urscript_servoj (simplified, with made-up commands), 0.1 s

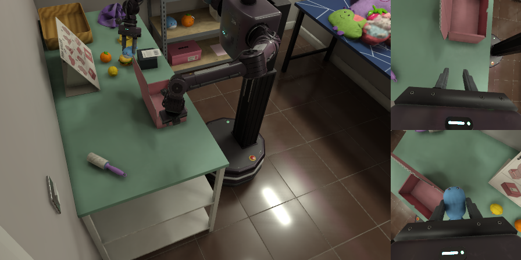R joints 105 51 -99 87 -67 17 -89, 604 -210 1056, 26 36 -90, 66 -75 -11, 49. L joints 116 45 -133 74 -64 47 -148, 554 294 992, -9 -39 -91, -100 0 9, 34. Torso joints 740. Base. Camera 878 1194 2015, -29 -60 -75, -92 40 4
right: servoj([1.8375, 0.8855, -1.7284, 1.5179, -1.1742, 0.2917, -1.5500])
right: rq_move(141)
left: servoj([2.0220, 0.7830, -2.3137, 1.2922, -1.1109, 0.8118, -2.5833])
left: rq_move(176)
set_torso([0.740])
set_base([0.000, 0.000, 0.0000])

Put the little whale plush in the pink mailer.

right: servoj([1.8773, 0.8664, -1.7208, 1.7351, -1.2133, 0.1136, -1.3624])
right: rq_move(142)
left: servoj([2.0197, 0.7804, -2.3143, 1.2882, -1.1098, 0.8131, -2.5839])
set_base([0.000, 0.000, -0.0003])
